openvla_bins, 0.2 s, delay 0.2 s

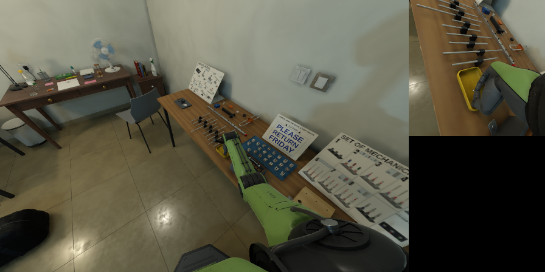R 139 112 906, -5 82 57, 25 -54 80, 0, tips 17 37 106, 19 53 108, 6 45 63, -10 44 56. Base. Head -17 45. Camera 737, 0 -70 -71

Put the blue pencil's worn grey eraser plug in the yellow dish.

128 128 128 128 128 128 24 128 126 128 128 134 128 128 127 131 128 126 132 128 128 128 128 128
